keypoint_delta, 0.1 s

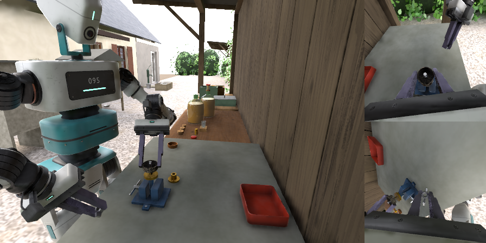R -238 386 455, 40 77 50, -80 56 -21, 22. L -114 334 612, 1 72 -69, -100 0 -1, 53. Base. Camera 473, 0 28 96, 100 0 0

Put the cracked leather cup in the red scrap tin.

R500500500482511495517487505 L507464500508501498499500501 B500500500
